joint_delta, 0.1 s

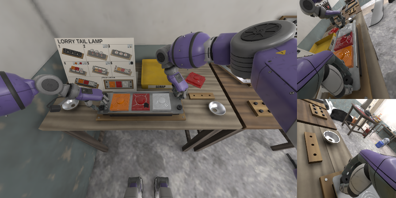R joints 103 14 -120 64 -74 99 4, 470 -157 56, 0 1 -100, -74 -67 0, 19, tips 16 30 124, 24 63 124, 6 63 124, -10 42 56. L joints 93 74 -105 111 103 -36 -42, 388 238 56, -1 1 -100, -41 91 1, 19, tips 14 -30 124, 24 -64 125, 6 -63 124, -10 -42 57. Torso joints 508. Base. Head 0 54. Camera 113 0 512, 58 0 -81, 0 -100 0

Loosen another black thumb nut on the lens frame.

R523504479584428481422485t499519494i499492498m500492496r500500500 L500531481569268562838485t505479493i498512496m500509497r500499499 B500500500 E500499
